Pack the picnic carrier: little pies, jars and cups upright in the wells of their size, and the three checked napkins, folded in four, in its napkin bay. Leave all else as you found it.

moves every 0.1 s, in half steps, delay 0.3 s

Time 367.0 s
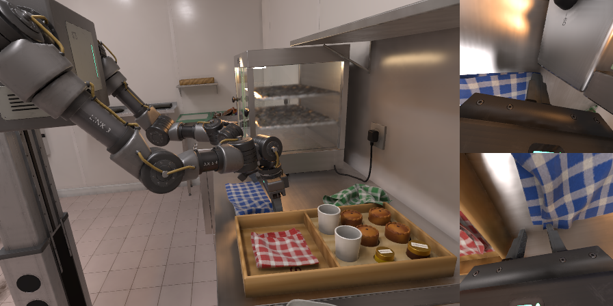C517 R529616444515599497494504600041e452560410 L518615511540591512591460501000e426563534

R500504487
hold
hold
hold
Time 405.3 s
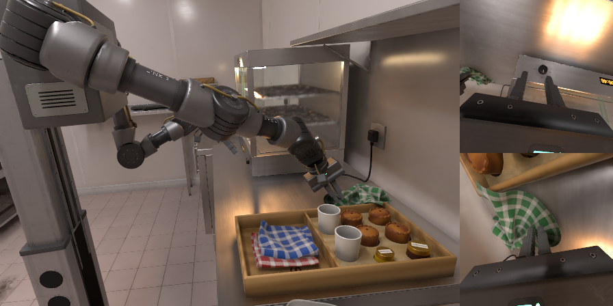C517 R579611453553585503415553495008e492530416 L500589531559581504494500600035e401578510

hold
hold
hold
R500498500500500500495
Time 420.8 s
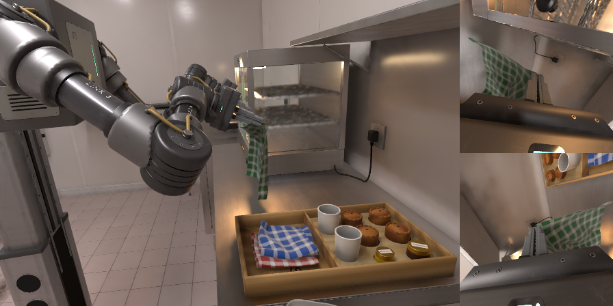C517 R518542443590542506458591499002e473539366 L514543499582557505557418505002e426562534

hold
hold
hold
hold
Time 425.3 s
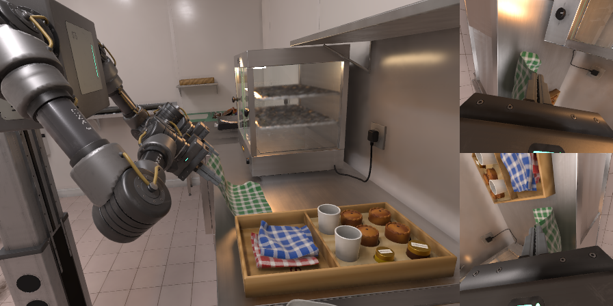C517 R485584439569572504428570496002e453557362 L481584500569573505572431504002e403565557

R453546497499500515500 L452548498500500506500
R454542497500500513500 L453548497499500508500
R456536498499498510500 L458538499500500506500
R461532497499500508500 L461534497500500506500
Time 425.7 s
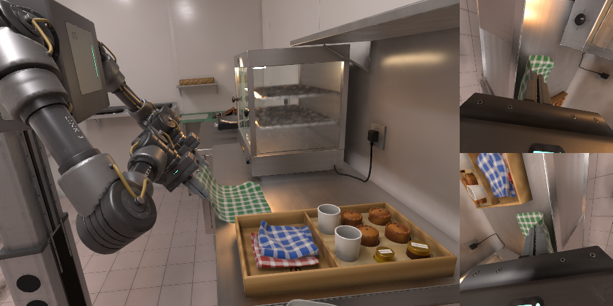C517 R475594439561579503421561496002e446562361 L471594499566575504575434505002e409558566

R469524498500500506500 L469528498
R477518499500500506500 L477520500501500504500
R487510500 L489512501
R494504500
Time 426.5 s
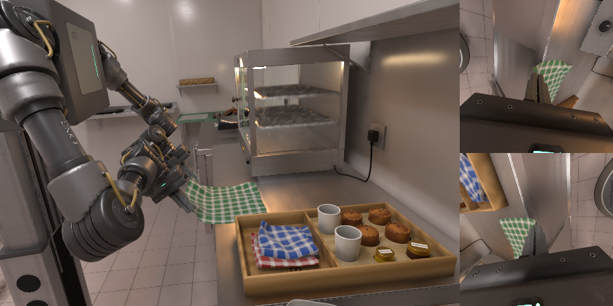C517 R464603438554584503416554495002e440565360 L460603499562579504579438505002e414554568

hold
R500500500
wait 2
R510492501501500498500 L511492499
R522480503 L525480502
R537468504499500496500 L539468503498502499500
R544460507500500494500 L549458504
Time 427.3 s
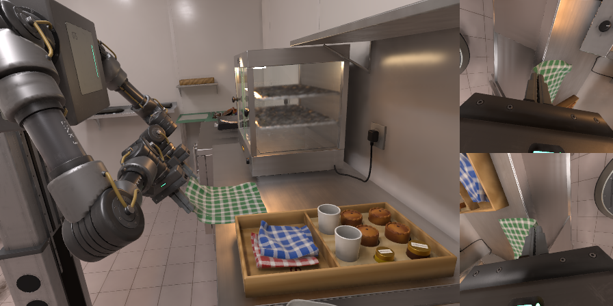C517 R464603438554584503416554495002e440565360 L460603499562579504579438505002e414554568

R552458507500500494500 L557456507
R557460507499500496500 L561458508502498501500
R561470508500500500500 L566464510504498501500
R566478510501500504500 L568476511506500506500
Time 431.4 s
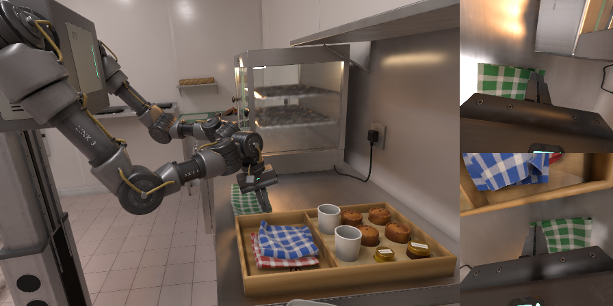C517 R520610444522597502403522494002e442568404 L518610506543588521590457496002e429560535

R507508498499500508500 L506508500
L503504499
R500500500
hold
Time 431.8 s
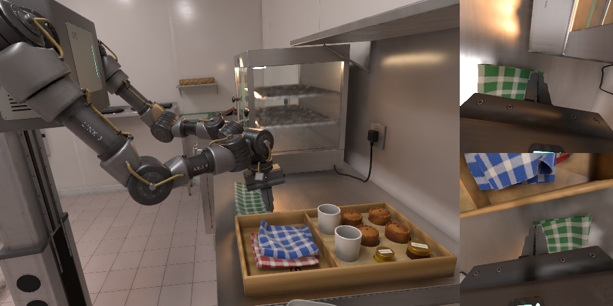C517 R523610444514599501401514494002e446564408 L521610507543588522590457496002e432559534

hold
hold
hold
hold
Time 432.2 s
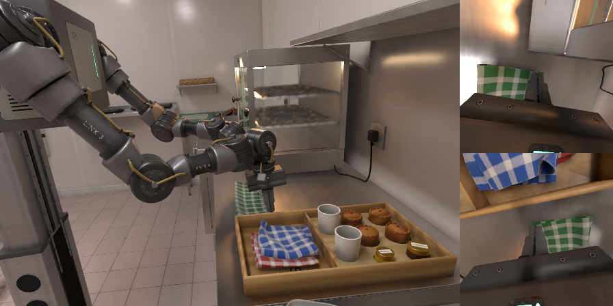C517 R523611444512599501401512494002e447563408 L521611506543588522590457496002e432559534

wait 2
R502506501 L502504501
R502514501 L504510501
R504516501 L504514501
R502516501 L504512501
L502508501
R500504500
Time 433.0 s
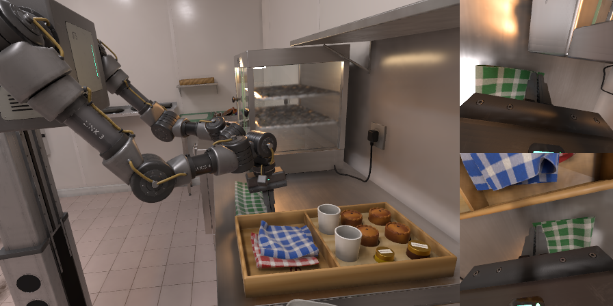C517 R523613444512599501401512494002e447563408 L522612507543588522590457496002e432558534

hold
hold
hold
R501504498500500500515 L504500499500500500510
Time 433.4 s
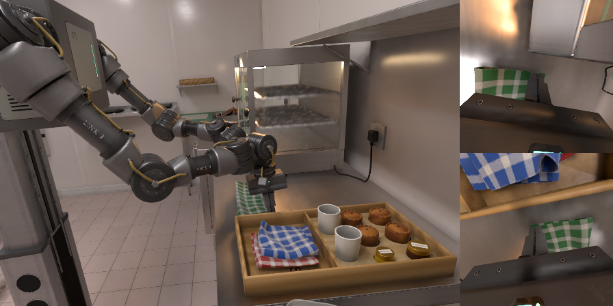C517 R524614444512599501401512494002e448563408 L522613507543588522590457496002e433558534

R503502499500500500532 L506498500500500500522
L508498501
R504502501 L506500500
R504500501 L504500499
hold
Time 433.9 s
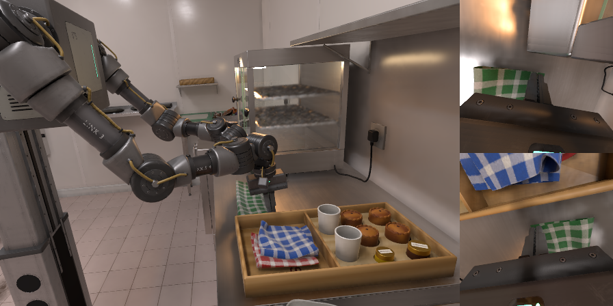C517 R524614444513599501401513494002e448563408 L523613507543588522590457496002e433558534

hold
hold
hold
hold
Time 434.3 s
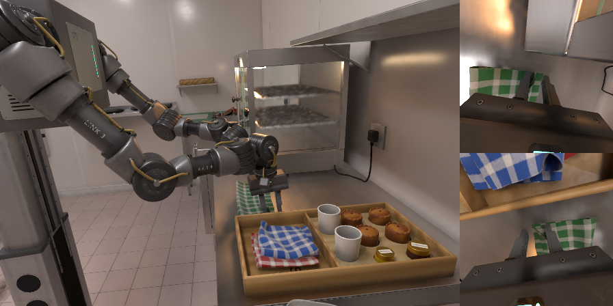C517 R524614444512599501401512494034e448563408 L524613507543588522590457496024e434557533

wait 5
R504500501 L503500499
R507500504 L503498497
R511500506 L504498495
R515500507 L506498496501500498500
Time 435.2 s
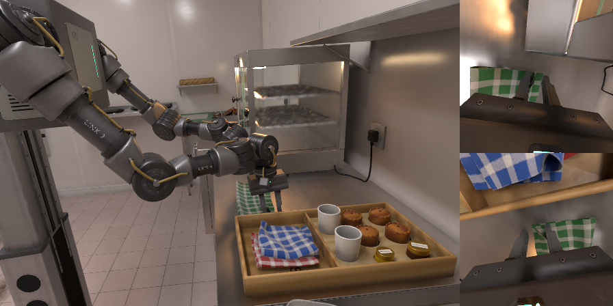C517 R524614444512599501401512494034e448563408 L524613507543588522590457496024e434557533

R516500508 L506498494
R516500508 L507496492501502498500
R515500511 L508496490
R510500514 L510498489
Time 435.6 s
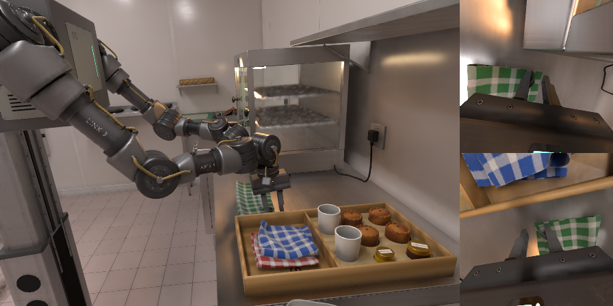C517 R526614445512599501401512494034e451561409 L524613506543588522590457496024e435557533

R508500515 L511500485
R508500515 L510500484
R504500512 L508498488
R503498510 L507498492
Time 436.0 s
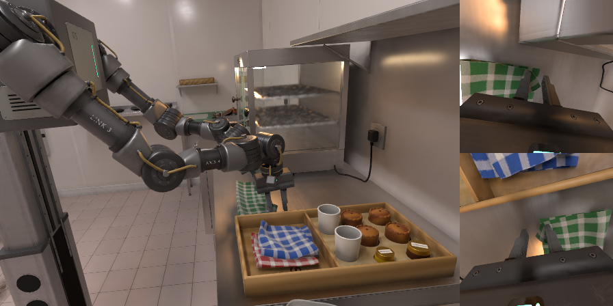C517 R530614447512599501401512494034e454558411 L526612504544587522590456495024e436556531

hold
hold
hold
hold
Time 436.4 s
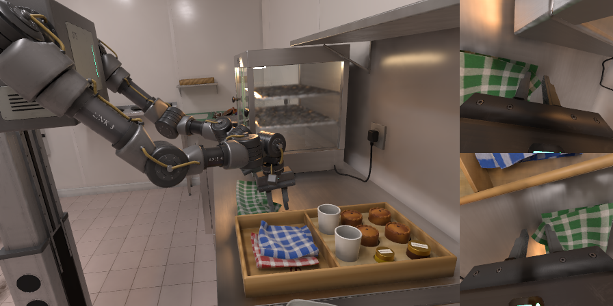C517 R531614450512599501401512494034e455556413 L528612501544587522590456495024e439554529

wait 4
R499490497 L497490501
R498478493 L495478503
R496464488 L493464508
R492458487500504500497 L488456511498498499500
R483460488503514499500 L473460510497496497500
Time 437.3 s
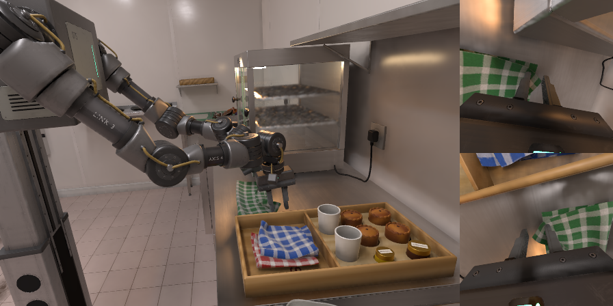C517 R531614450512599501401512494034e455556413 L528612501544587521590456495024e439554529

R475468492505528497494 L457468509496494494500
R471474492506536496500 L446474509494494494500
R468476493506538496497 L442476510494494494500
R468478493505538497500 L442478508494494494500
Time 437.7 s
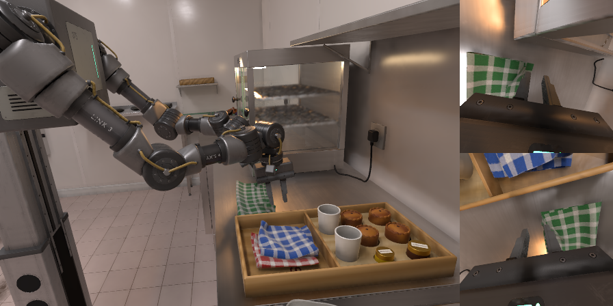C517 R529606447513599501401513498031e453559411 L525604503545587521589455497024e435557531

R472480497505538497497 L444478509492492493500
R476486502505538497500 L450482510487484494500
R480492508507536498497 L458486513484478492503
R485496514507536498500 L465488516480474491500
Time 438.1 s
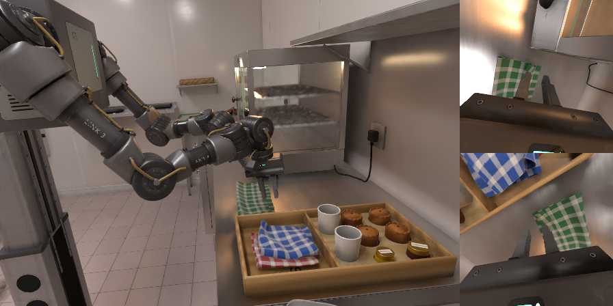C517 R523601446516599501404515524025e447563409 L514599505548586519587451503024e424564535

R486500516507536498497 L468488519478472490500
R486502516507536498500 L469488517477470492500
R488502517507536498497 L469488517477470492500
R487500519508534496500 L469488517478470490500
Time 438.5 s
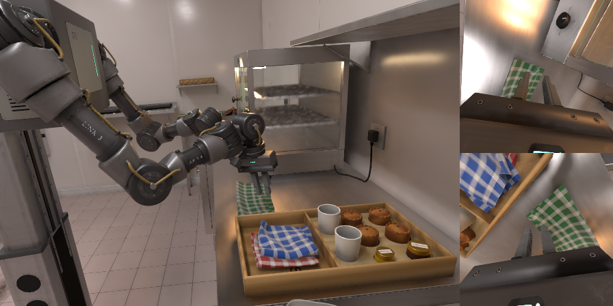C517 R519598447518598501415515550019e445565407 L505595507550585516582447521027e414569537

R487500519508534496497 L470490519478470490503
R487502519509536499500 L470490519478470490500
R487502521509536499500 L472490520477470492500
R488502521507532498500 L476492519477470492500
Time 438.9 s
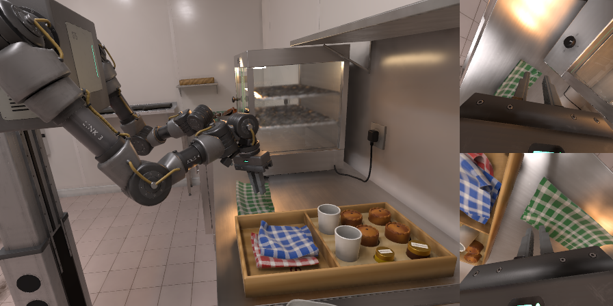C517 R516599451521598501431514571013e444566407 L498593511553584513572448546027e405572537

R488504521507528498500 L479494518477470492500
R491504520506524500500 L483496520477470494500
R488504521504520499503 L487496521476472496503
R490504522504520499503 L489496520476472496500
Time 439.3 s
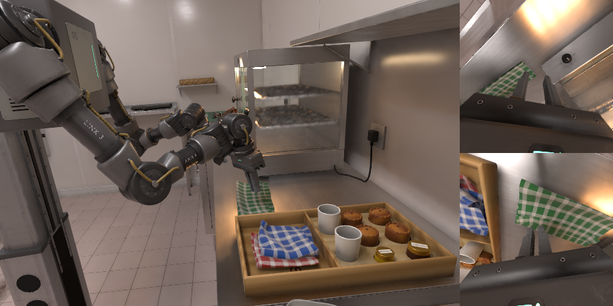C517 R513599455522597501450510586009e444566407 L492591515555583511556454568030e396575537

R490506522504520499503 L491496520477470494500
R490506522504518499495 L491496520477470494500
R490506524504518499500 L490498522476470496500
R492506525506520500500 L490498522476470496500
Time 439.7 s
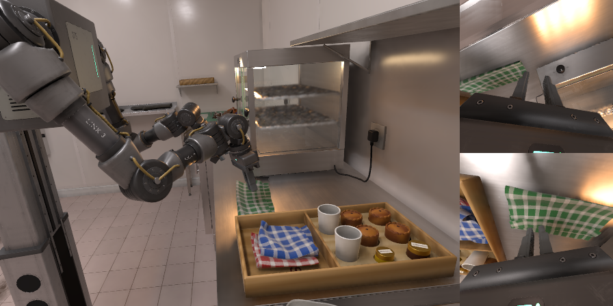C517 R511600459523597501463508593011e444565408 L490590519556583508541464584030e390577531

R492504523506520500500 L491498520476470496500
R490504522504520499500 L491498520476470496500
R490504522504518499500 L491498520479472495500
R492506518504514499500 L494498519482476496500
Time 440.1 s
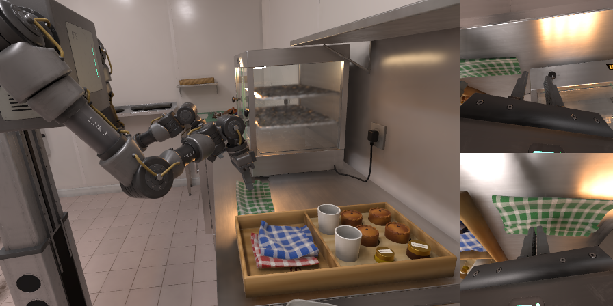C517 R509601465524597502479504598005e444565411 L487589524557582506518481596033e386579522

R493504515503510499500 L495498515486482497500
R496502507500506500500
R499500502
R500500500 L499500502
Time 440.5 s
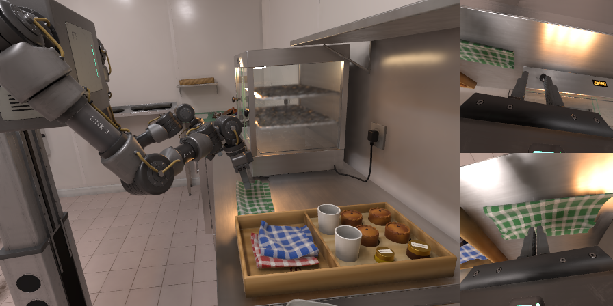C517 R508602469524597502491500600005e444564414 L486589528559581504498496600033e385579511

L499500502500500500500
hold
hold
hold
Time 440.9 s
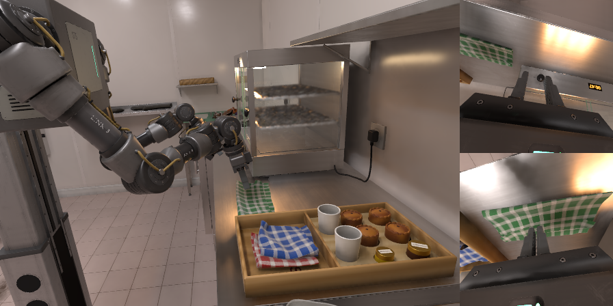C517 R507603470524597501494500600005e444563415 L485589529559581504494500600033e386579509

hold
hold
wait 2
R500502500500492500500
R502502501499484502500
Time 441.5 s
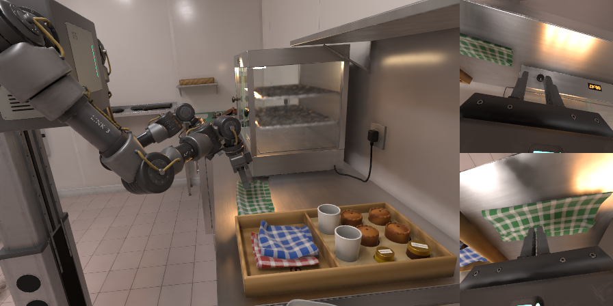C517 R507603470524597501494500600005e444563415 L485589529559581504494500600033e386579508

R503504503497476503500
R503506503495468503504
R503506503495464503500
R503506503495464503503
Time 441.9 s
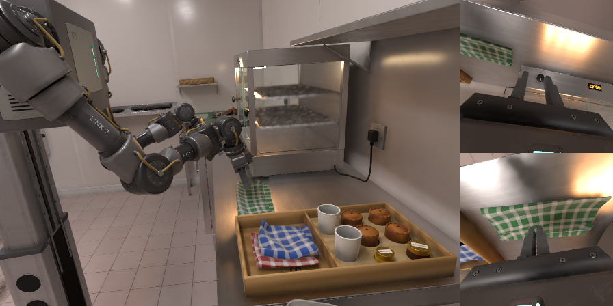C517 R507603470523597502487501599005e443564415 L485589529559581504494500600033e386579508

R503506503494464504500
R503506503494466504500
R503504503497478501500
hold
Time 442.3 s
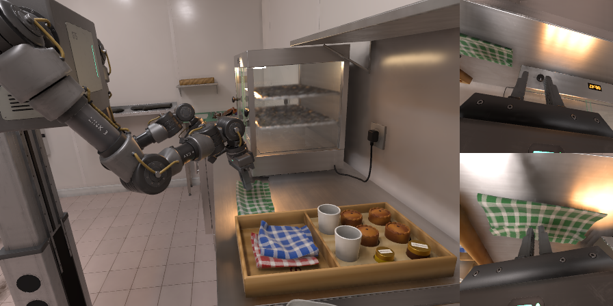C517 R508604471521598504465504594010e442564417 L485589529559581504494500600033e386579508

hold
hold
hold
hold
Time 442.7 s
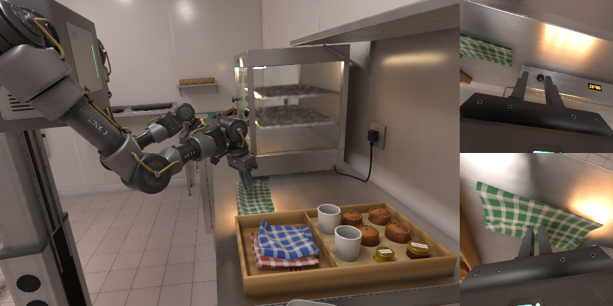C517 R509605472519598505450505587010e442564418 L485589529559581504494500600033e386579508

R500500500497494501500
R502502501497482503500
R501504503497476503500
R501504503497484501500
Re508496496
Re510494497
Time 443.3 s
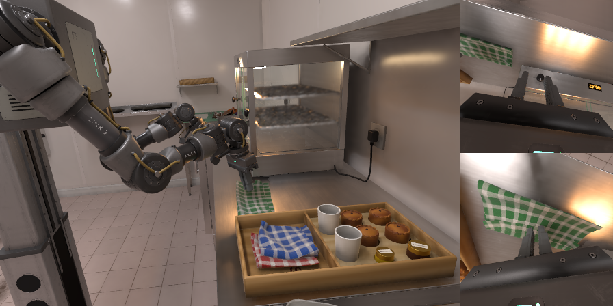C517 R509605472517598505446506584010e442563419 L485589529559581504494500600033e386579508

R501500498500498500504e513492498
R502502501499484502500e516488503
R503504503497472503506e521484505
R503506503495466503500e529482501
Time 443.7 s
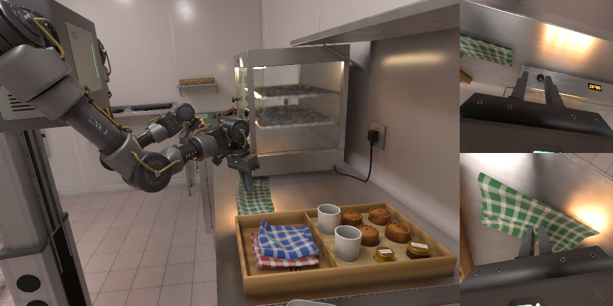C517 R509606472516599505440506579010e442563419 L485589529559581504494500600033e386579508

R500500500500500500500
hold
hold
hold
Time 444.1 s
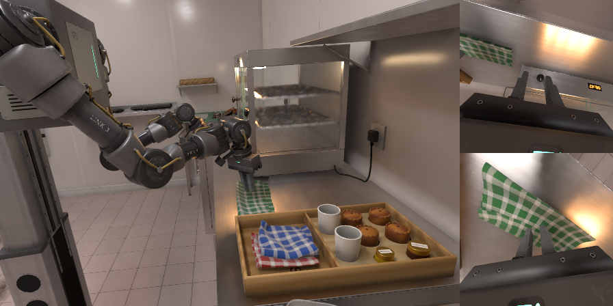C517 R509607472514599505430507571016e443561422 L485589529559581504494500600033e386579508

hold
hold
R501500496 B500500501
R500500494 L497500501 B500500504
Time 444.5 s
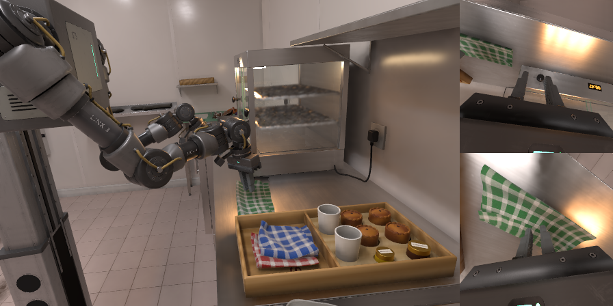C517 R509606472515599505432507573016e443562421 L485589529559581504494500600033e386579508

R501500492500502500500 L496500507500498500500 B500500508
R501500490 L492500512 B500500512
R503498486500504500500 L489500513500496500500 B500500515
R502500482500504500500 L490500511 B500500517
R504500474500506500500 L491500512500496500500 B500500519
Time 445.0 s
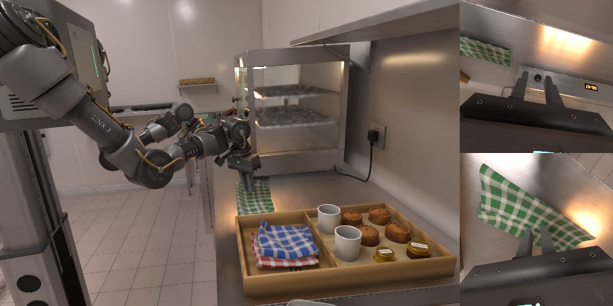C517 R509607473515599505431506572016e443562422 L484589532559581505492500600033e385579508

R506500468500506500500 L492500510 B500500521
R507498466500508500500 L495498507 B500500521
R507500464500508500500 L497498503 B500500521
R506500461500508500500 B500500520
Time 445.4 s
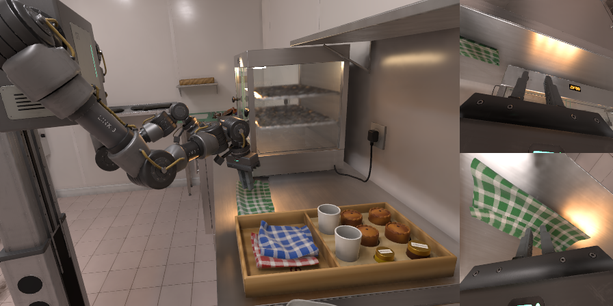C517 R509607476514599505430506571016e444563423 L478589539558581509485500599033e381579508

R506502459500508500500 L500500500 B500500519
R508500461500508500500 L504500497 B500500517
R507500463500506500500 L505500494 B500500514
R506500467500506500500 L508500493500502500500 B500500510
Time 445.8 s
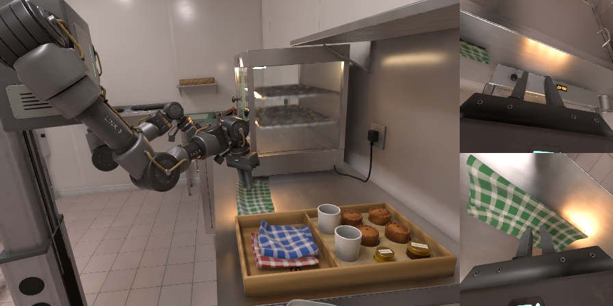C517 R508606477515599506429506570016e446565423 L470589547557581513478500598033e377579508

R503500472500506500500 L509500491500504500500 B500500507
R505500478 L511500488
R505500482500504500500 L511500488500502500500
R503500486 L510500490500502500500
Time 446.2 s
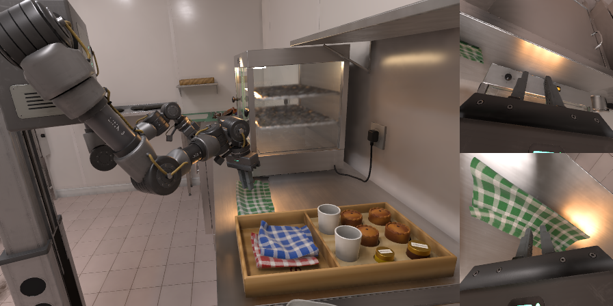C517 R509606476515599506430506571016e447567421 L468589550557581515475500597033e374579510

R501500489 L507500492500504500500
L502500496500502500500
hold
hold
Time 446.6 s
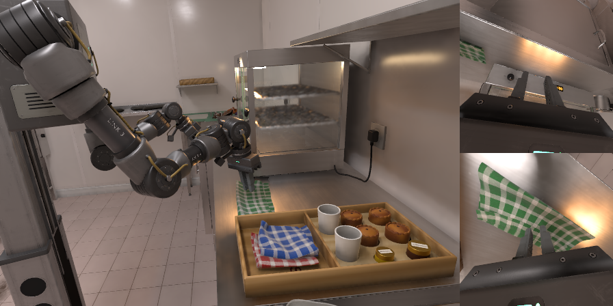C517 R509606473515599505431506572016e447568419 L469589549557581514476500597033e375579511

L500500500
hold
hold
R500502500499494502510
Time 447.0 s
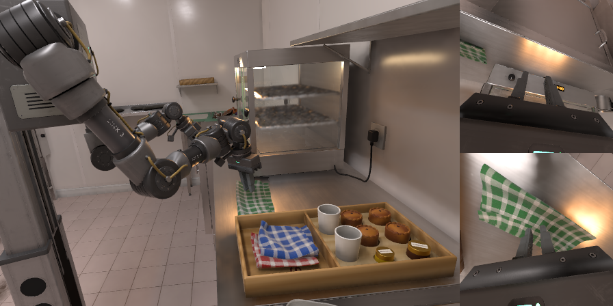C517 R509606472515599505431506572016e447568418 L470589548557581514477500597033e375579510

R502502501497486501500
R502504501496476503500
R503506504496468503500
R503508504496466503500
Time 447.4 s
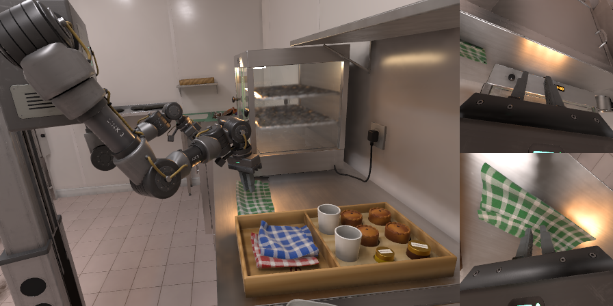C517 R509607472514599505430506571016e447568418 L470589548557581514477500597033e375579510

R504508502495466502500
R504506500494466503500
R504506502495466504500
R504506502495466504500
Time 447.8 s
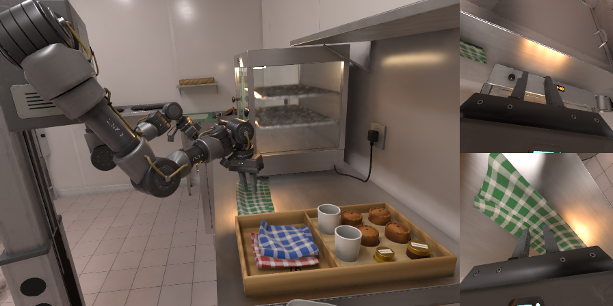C517 R510608473512599505417507556026e447567420 L470589548557581514477500597033e375579510

R503506504495466504500
R504506502495464502500
R502508501495466502500
R503508499494466503500
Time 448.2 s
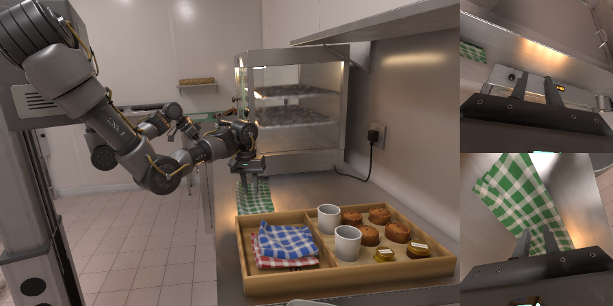C517 R511609473507600504405506530026e447566422 L470589548557581514477500597033e375579510

R502508501495466504500
R502508501496474503500
R502512501499484502500
R502514501499492502500
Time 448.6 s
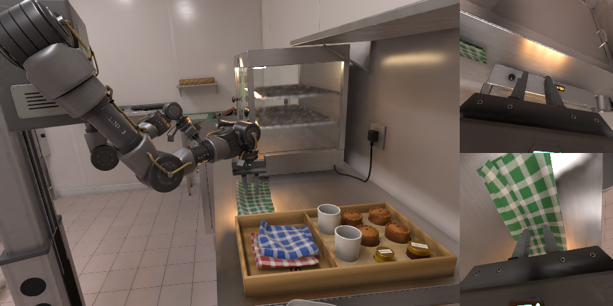C517 R511611473504600501400504506026e449565424 L470589548557581514477500597033e375579510

R500516500
R500516500
R500518500499500502500
R500514500
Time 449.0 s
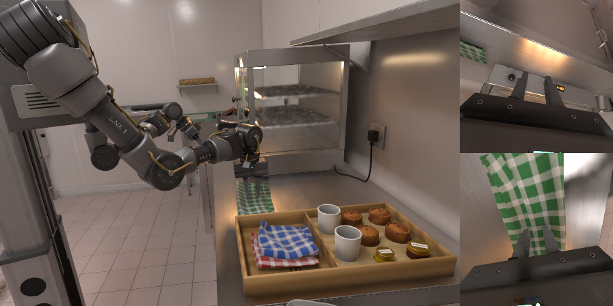C517 R512614473503600500400503494026e449564425 L470589548557581514477500597033e375579510

R500510500
hold
hold
hold
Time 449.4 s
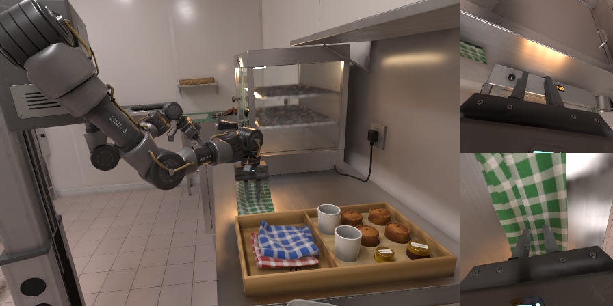C517 R512616474502600500400502494026e450564426 L470589548557581514477500597033e375579510

hold
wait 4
R503508499500500500506
R504508500502500501512
R507508499
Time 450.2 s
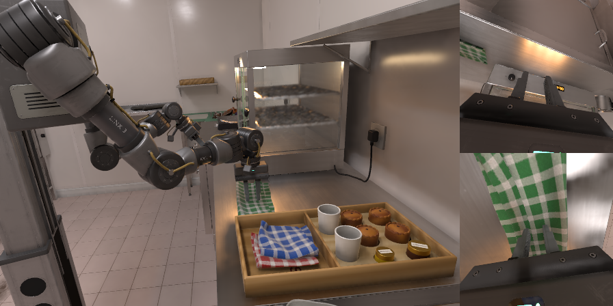C517 R512616474502600500400502494026e450564426 L470589548557581514477500597033e375579510

R507508499499500502506
R510508499
R508508498500500500507
R508508498
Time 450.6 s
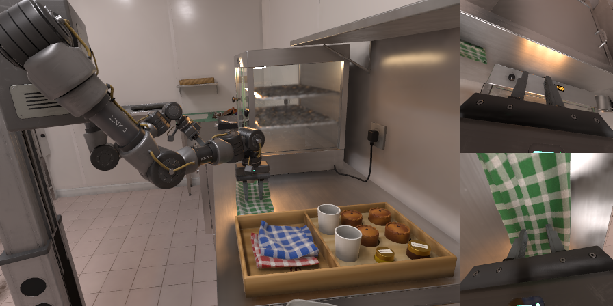C517 R513616474501600501400501494043e450564426 L470589548557581514477500597033e375579510

R507508499500500500506
R508508498
R508506498500500500506
R510506499
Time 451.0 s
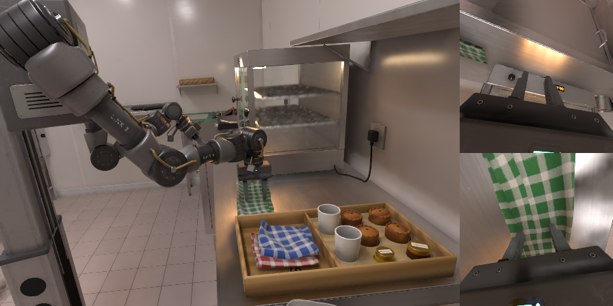C517 R514616474501600500400501494056e452563427 L469589548557581514477500597033e375579510

R509506500
hold
hold
hold
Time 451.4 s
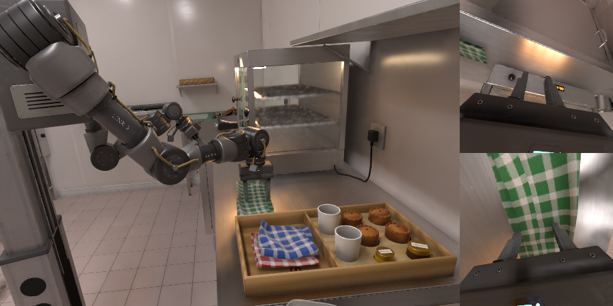C517 R516616474500600500400500494062e453562428 L470589548557581514477500597033e375579510

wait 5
R502500496
R500492496499500497497
R501480494500500496496
R500470491500502496500
R500470475500502496500
R503474458498500495500
